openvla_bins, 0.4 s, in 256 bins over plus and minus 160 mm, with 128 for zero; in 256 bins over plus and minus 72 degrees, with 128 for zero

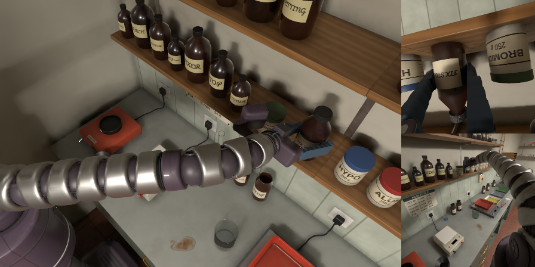R 298 -17 863, 69 -24 69, -66 -60 45, 81. Camera 2160, 0 -61 -79

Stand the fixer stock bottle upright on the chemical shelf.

128 130 134 128 128 128 219
